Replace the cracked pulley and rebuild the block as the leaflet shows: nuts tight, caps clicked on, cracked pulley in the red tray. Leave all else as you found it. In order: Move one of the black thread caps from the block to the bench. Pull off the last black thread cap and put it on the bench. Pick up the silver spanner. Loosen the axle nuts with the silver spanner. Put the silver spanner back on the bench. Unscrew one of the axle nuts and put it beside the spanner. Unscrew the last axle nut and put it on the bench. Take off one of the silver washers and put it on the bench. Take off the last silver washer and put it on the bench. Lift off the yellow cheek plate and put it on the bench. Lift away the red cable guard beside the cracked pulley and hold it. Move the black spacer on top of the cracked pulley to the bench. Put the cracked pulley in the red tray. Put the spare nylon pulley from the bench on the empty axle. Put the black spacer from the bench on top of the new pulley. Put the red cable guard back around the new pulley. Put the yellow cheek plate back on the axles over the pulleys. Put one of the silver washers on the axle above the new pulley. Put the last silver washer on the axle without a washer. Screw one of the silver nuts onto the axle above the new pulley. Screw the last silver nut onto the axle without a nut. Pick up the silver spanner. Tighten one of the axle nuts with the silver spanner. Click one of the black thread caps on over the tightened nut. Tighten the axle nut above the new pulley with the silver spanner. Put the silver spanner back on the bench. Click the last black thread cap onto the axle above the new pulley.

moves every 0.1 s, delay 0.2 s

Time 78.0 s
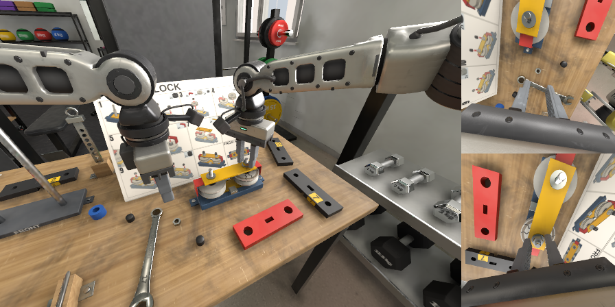C536 R510574342500600500425500567026e567505300 L467567310500600500542500409030e399507285 E500536

R500500500500534500500
R500500500500508500474
R501500500500477500500
R500500500500453500500
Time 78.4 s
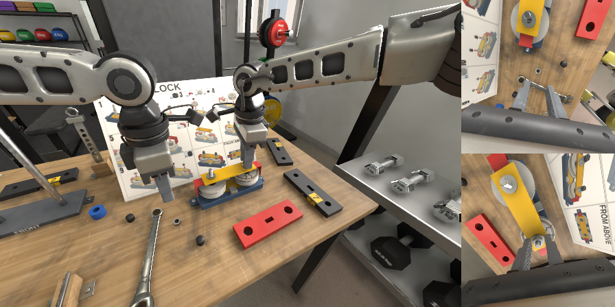C536 R510574342500600500478500598026e565502298 L467567310500600500542500409030e399507285 E500536

R500500501500442500500
R500500501500441500500
R500500501500441500500
R500500501500441500500
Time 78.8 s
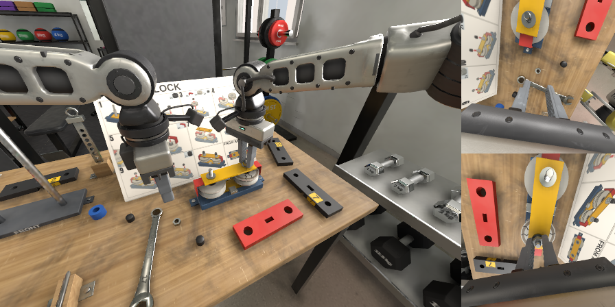C536 R510574342500600500421500562016e567505299 L467567310500600500542500409030e399507285 E500536

R500500501500441500500e502506502
R500500501500441500500
R500500501500441500500
R500500501500441500500
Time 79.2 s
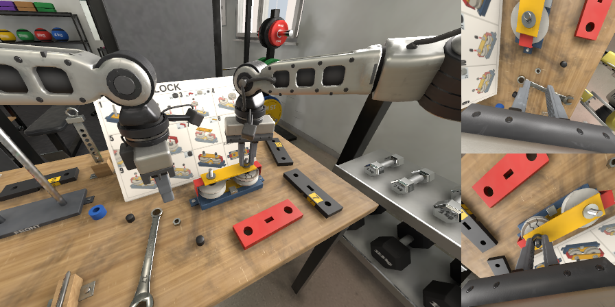C536 R510574342500600500403500478016e569509301 L467567310500600500542500409030e399507285 E500536

R500500501500441501500
R500500501500441501500
R500500501500441500500
R500500500500441500500
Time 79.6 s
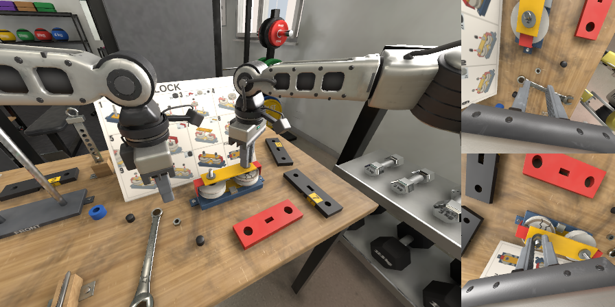C536 R511574342500600500466500406016e570514302 L467567310500600500542500409030e399507285 E500536

R500500500500441500500e500503501
R500500500500441500500
R500500500500441500500
R500500500500441500500
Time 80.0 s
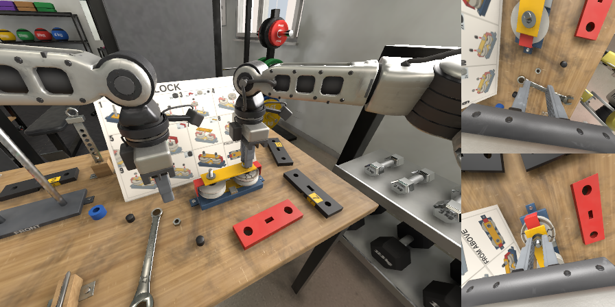C536 R511574342500600500542500409016e571516302 L467567310500600500542500409030e399507285 E500536

R500500500500441500500
R500500500500441500500
R500500500500441500500
R500500500500441500500e501502500
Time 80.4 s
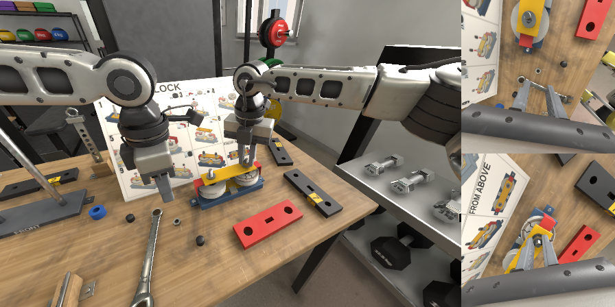C536 R510574342500600500597500475016e571519303 L467567310500600500542500409030e399507285 E500536

R500500500500441500500
R500500500500445500500
R500500500500465500500
R500500500500491500510
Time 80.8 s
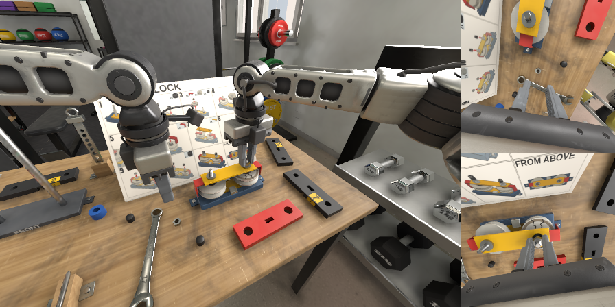C536 R510574342500600500581500559016e571520303 L467567310500600500542500409030e399507285 E500536

R500500500500522500500
R500500500500546500500
R500500500500556500500
R500500500500558500500e499494499
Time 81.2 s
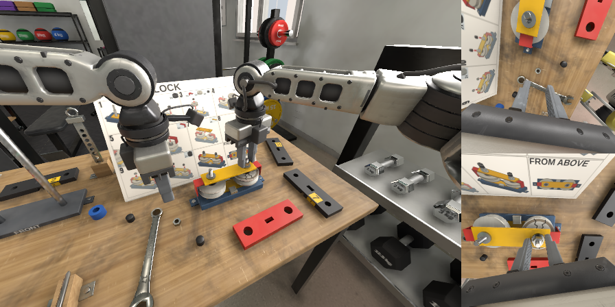C536 R510574342500600500583500556026e571521303 L467567310500600500542500409030e399507285 E500536

R500500500500558500500
R500499500500558500500
R500500500500558501500
R500500500500558501500e499493499
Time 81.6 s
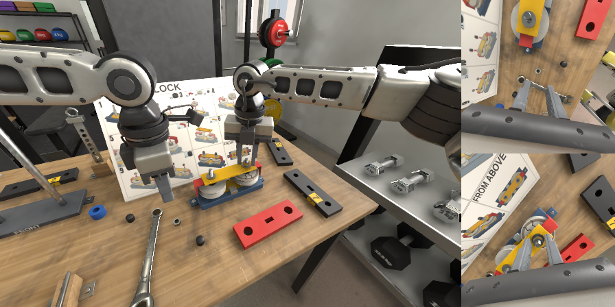C536 R511574342501600500596500473026e571519303 L467567310500600500542500409030e399507285 E500536

R500500500500558500500
R499499500500558500500
R500500500500558500500
R500500500500558500500e499492498
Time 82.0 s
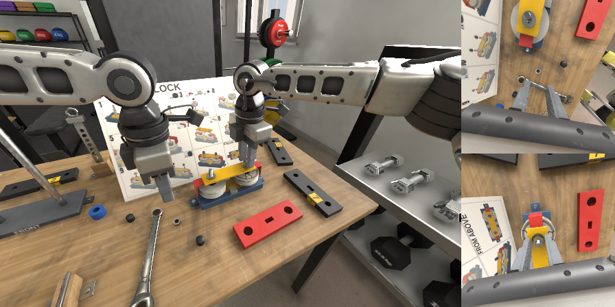C536 R510574342500600500531500405026e571516302 L467567310500600500542500409030e399507285 E500536

R500500500500558500500
R500500500500557500500
R500500500500557500500
R500500500500558500500
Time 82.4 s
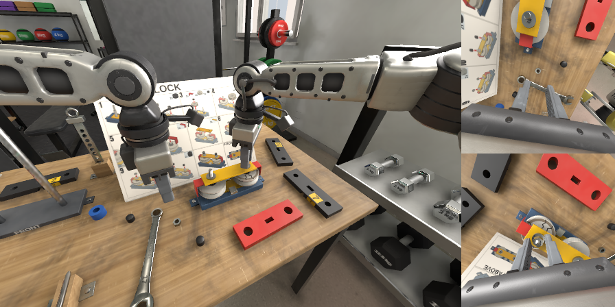C536 R510574342500600500456500410026e570514302 L467567310500600500542500409030e399507285 E500536

R500500500500558500500e497490497
R500500500500558500500
R500499500500558500500
R500500500500558500500
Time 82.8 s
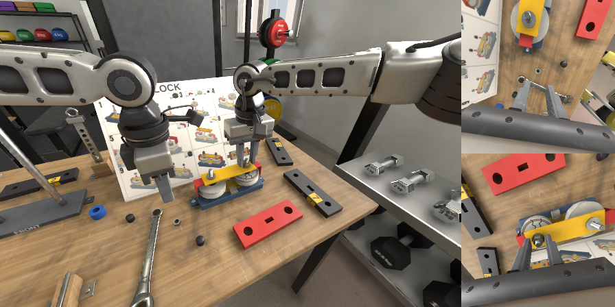C536 R510574342500600500403500475026e569510301 L467567310500600500542500409030e399507285 E500536

R500500500500558500500
R500500500500558500500e495488496
R500500500500558500500
R500500500500554500500
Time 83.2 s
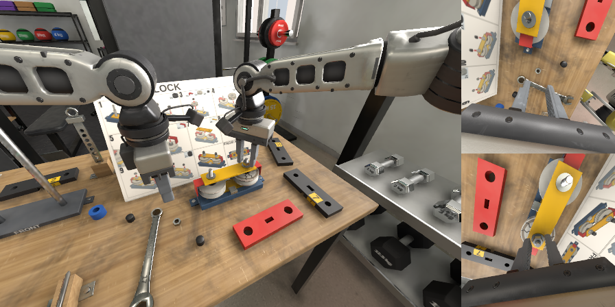C536 R510574342500600500419500559026e568507300 L467567310500600500542500409030e399507285 E500536

R500500500500533500500
R500500500500511500500
R500500500
R500500500500500500500
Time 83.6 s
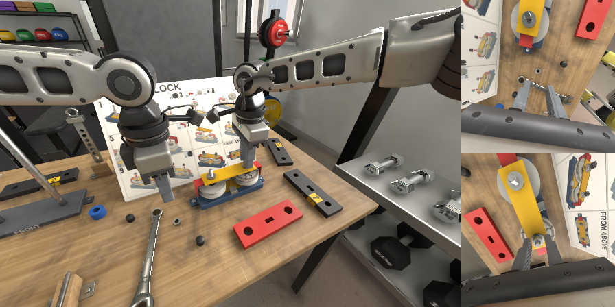C536 R510574342500600500468500595026e566503299 L467567310500600500542500409030e399507285 E500536

hold
R500500500500496500474
R500500500500476500500
R500500500500455500500
R500500501500445500500
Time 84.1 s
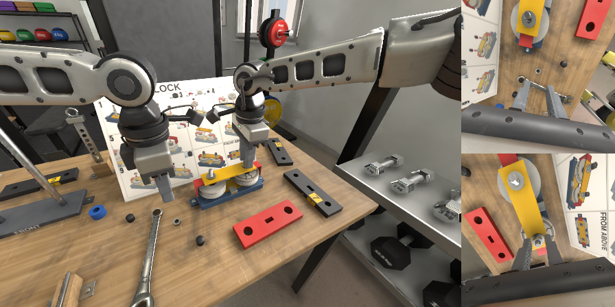C536 R510574342500600500462500593017e566503299 L467567310500600500542500409030e399507285 E500536

R500500501500443500500
R500500501500443500500
R500500501500444500500
R500500501501444500500e504506501
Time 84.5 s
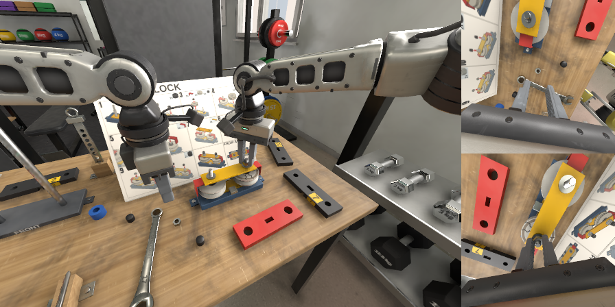C536 R510574342500600500407500536016e568507300 L467567310500600500542500409030e399507285 E500536

R500500501501443500500
R500500501500443500500
R500500501500443500500
R500500501500443500500
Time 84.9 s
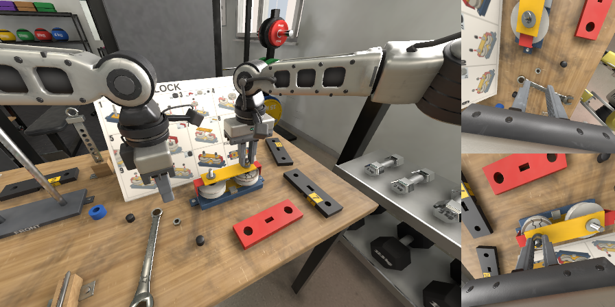C536 R510573342500600500412500453016e569510301 L467567310500600500542500409030e399507285 E500536

R500500500500444500500e502505501
R500500500500444500500
R500500500500443500500
R500500500500443500500
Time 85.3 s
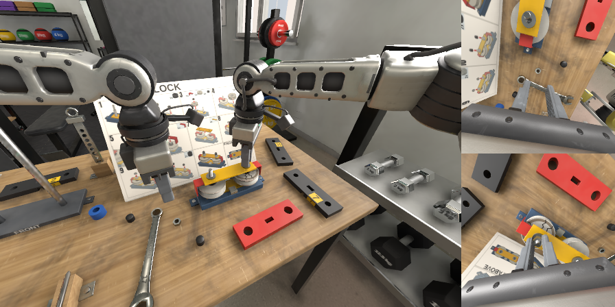C536 R511573342500600500477500403016e570514302 L467567310500600500542500409030e399507285 E500536

R500500500500443500500
R500500500499443500500
R500500500499443500500e501503500
R500500500500443500500
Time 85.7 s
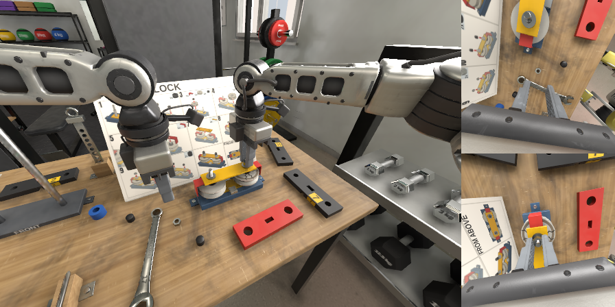C536 R510573342500600500567500426016e571518303 L467567310500600500542500409030e399507285 E500536

R500500500500444500500
R500500500500444500500
R500500500500443500500
R500500500500443500500
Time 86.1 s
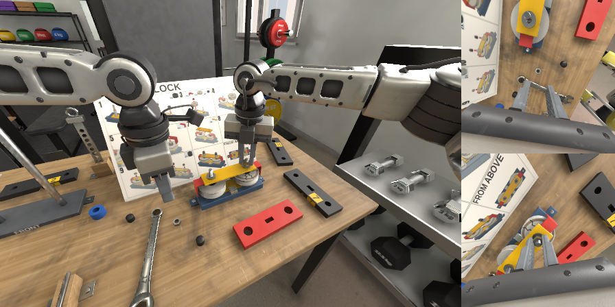C536 R510573342500600500600500490016e571519303 L467567310500600500542500409030e399507285 E500536

R500500500500447500500
R500500500500467500500
R500500500500492500510
R500500500500522500500e500495499
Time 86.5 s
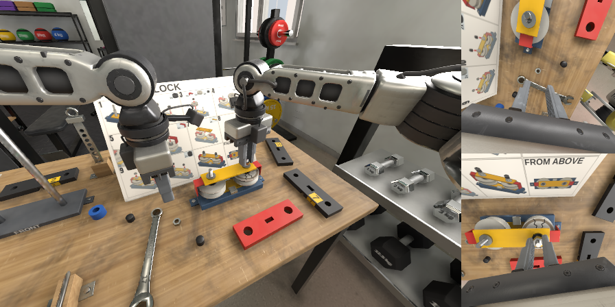C536 R510573342500600500577500564016e571521303 L467567310500600500542500409030e399507285 E500536

R500500500500546500500
R500500500500556500500
R500500500500558500500
R500500500500558500500
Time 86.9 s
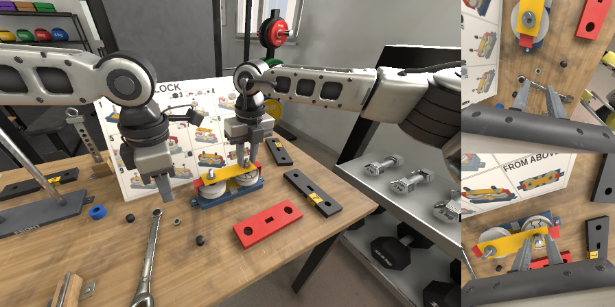C536 R510573342500600500599500517026e571520303 L467567310500600500542500409030e399507285 E500536

R500500500500558500500e499494499
R500500500500558500500
R500500500500558500500
R499500500500558500500
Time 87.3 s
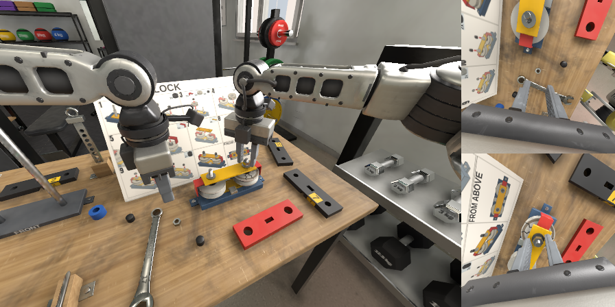C536 R511573342500600500583500444026e571518303 L467567310500600500542500409030e399507285 E500536

R499500500500558500500e499490497
R500500500500558500500
R500500500500558500500
R500500500500557500500
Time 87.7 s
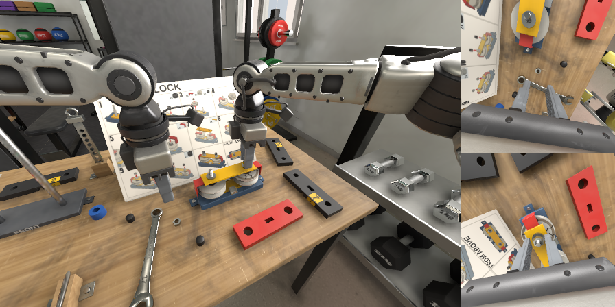C536 R510573342500600500510500400026e570515302 L467567310500600500542500409030e399507285 E500536

R500499500501557500500
R500500500501558500500
R500501500500558500500
R500500500500558500500
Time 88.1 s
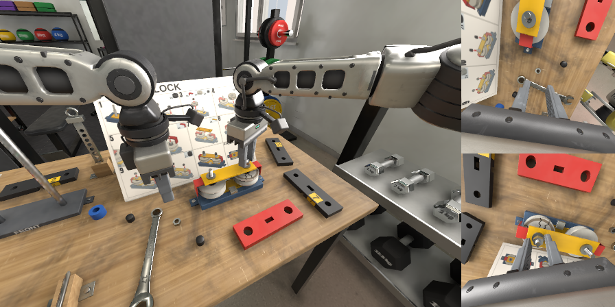C536 R510573342500600500430500428026e570512302 L467567310500600500542500409030e399507285 E500536

R500499500500558500500e497490497
R500500500500558500500
R500500500500558500500
R500500500500558500500
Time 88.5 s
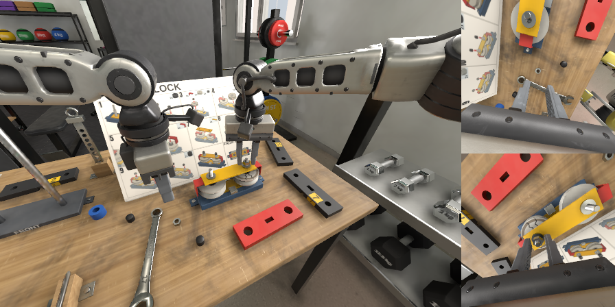C536 R510573342500600500400500507026e569509301 L467567310500600500542500409030e399507285 E500536

R500500500500558500500e495488496
R500500500500558500500
R500499500500553500500
R500500500500533500500
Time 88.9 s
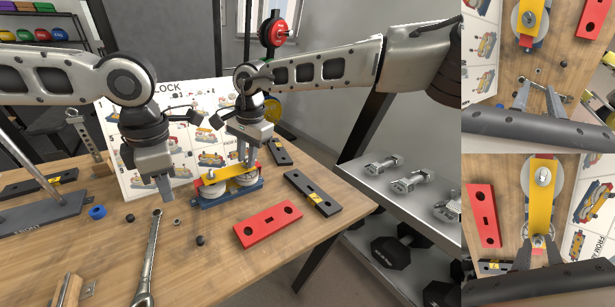C536 R510574342500600500442500581026e567505299 L467567310500600500542500409030e399507285 E500536

R500500500500508500474
R500500500500479500500
R500500501500457500500
R500500501500447500500
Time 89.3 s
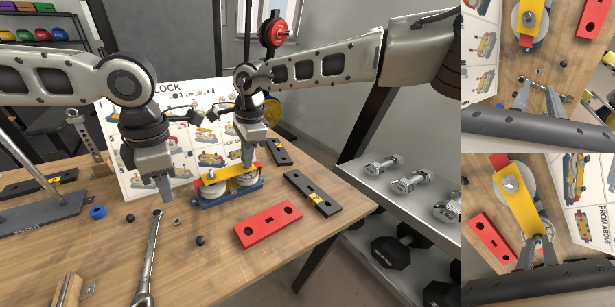C536 R510573342500600500465500594017e566503299 L467567310500600500542500409030e399507286 E500536

R500500501500446500500
R500500501500446500500
R500500501500446501500
R500500501500446501500e504506501
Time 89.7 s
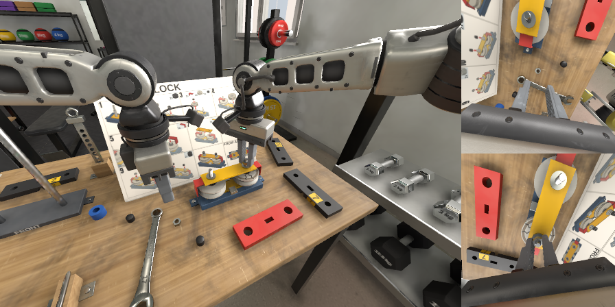C536 R510573342500600500413500549017e568506300 L467567310500600500542500409030e399507285 E500536

R500500501501445500500
R500500501501445500500
R500500501500446500500
R500500501500446500500
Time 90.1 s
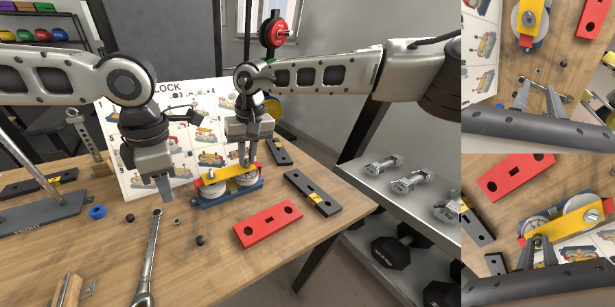C536 R510573342500600500408500460016e569510301 L467567310500600500542500409030e399507285 E500536

R500500501500446501500
R500500501500446501500
R500500500500446500500
R500500500500446500500e500503501
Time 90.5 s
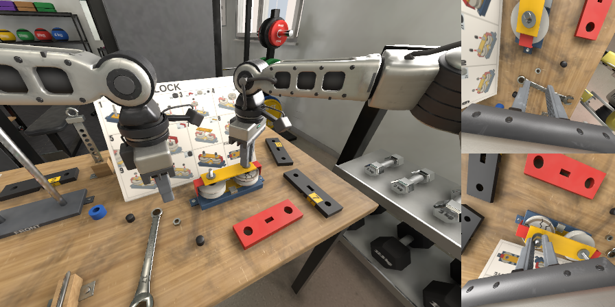C536 R511573342500600500457500410016e570513302 L467567310500600500542500409030e399507285 E500536

R500500500500445500500
R500500500500445500500
R500500500500446500500
R500500500500446500500
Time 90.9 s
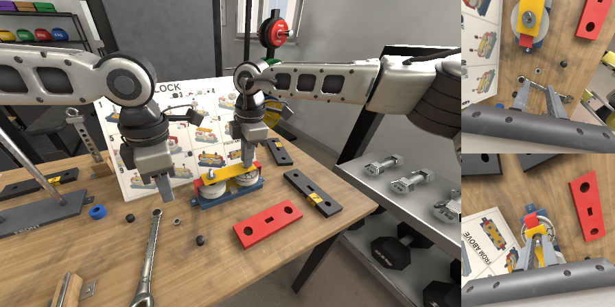C536 R511573342500600500537500407016e571515302 L467567310500600500542500409030e399507285 E500536

R500500500500446500500
R500500500500446500500
R500500500500449500500e501502500
R500500500500468500500
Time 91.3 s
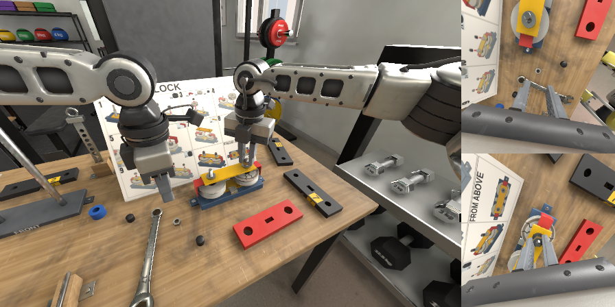C536 R511573342500600500593500463016e571518303 L467567310500600500542500409030e399507285 E500536

R500500500500489500500
hold
hold
R500499500
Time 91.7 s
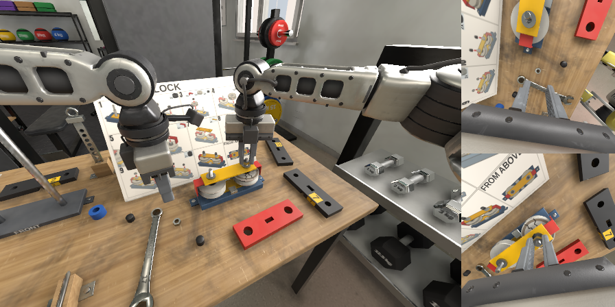C536 R510573342500600500600500501016e571519303 L467567310500600500542500409030e399507285 E500536

R500497500
hold
hold
hold
R500491500 L504496505500501500508
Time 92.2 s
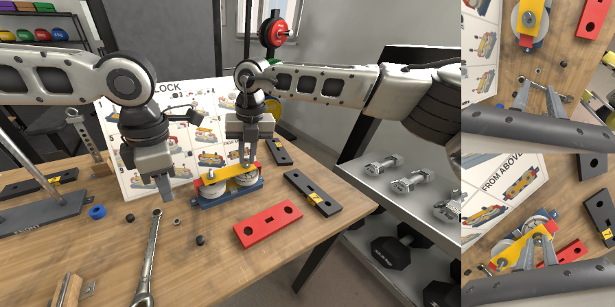C536 R510572342500600500600500500016e571519303 L467567310500600500542500409030e399507285 E500536

R500481501500502500500 L510493511
R504470506500511500500 L519494519
R509465512500522500500 L525497526e530495518
R518473523500528500500 L529499530e534496519
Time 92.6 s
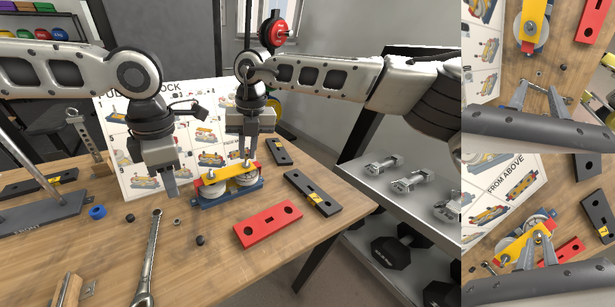C536 R511565343500600500600500493016e571515302 L471565315500600500542500409038e404506289 E500536

R526486532500530500500 L530502531
R535496532500531500500 L527508529
R541500525500530500500 L522513524
R546502513500530499500 L513518513
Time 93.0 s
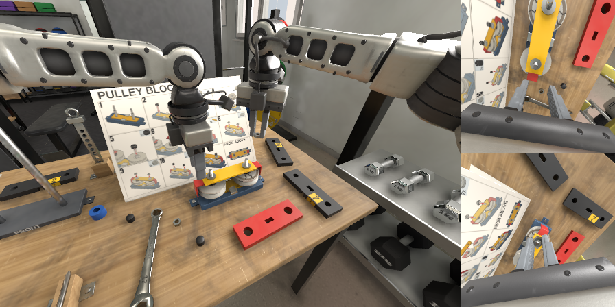C536 R520557353500600500590500456016e569512302 L482566326500600500542500409038e415505295 E500536

R545505503500529499500 L504521504
R536513499501526500500 L500518500
R525521499500522500500 L500512500
R513522499499517500500 L500506500
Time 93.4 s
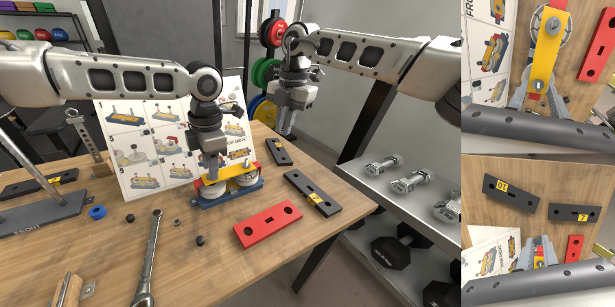C536 R540560358500600500558500419016e581514299 L487574331500600500542500409038e423511300 E500536

R505517499500511500500 L500502500500500500462
R501509500500506500500
R500503500500502500500 L500500500
hold
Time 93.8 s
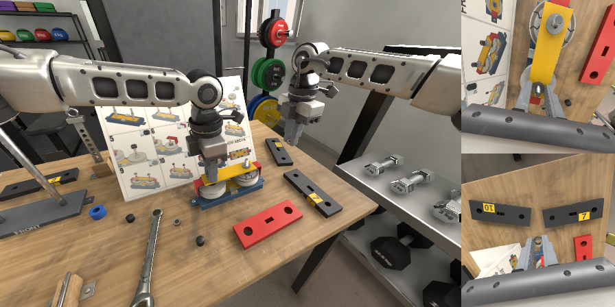C536 R544567358500600500543500410016e584517298 L487576331500600500542500409024e423511300 E500536

hold
hold
R493500492 L500485500e500490496
R485500483e504494496 L497470498e499484493
R477499473 L485468489e485484488
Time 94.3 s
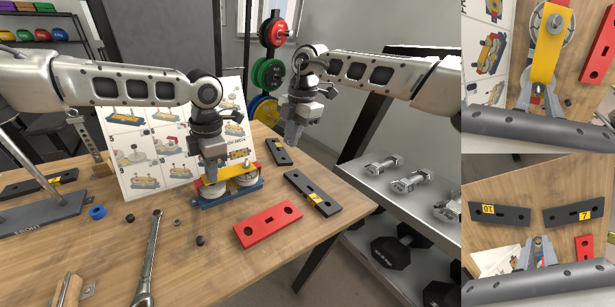C536 R544567357500600500542500409016e585517298 L487576331500600500542500409024e423510299 E500536

R471499466 L470476480e469488483
R467499462 L461487474e459494478
R467500461 L457496471e456500475
R467500460 L456501470e456504472
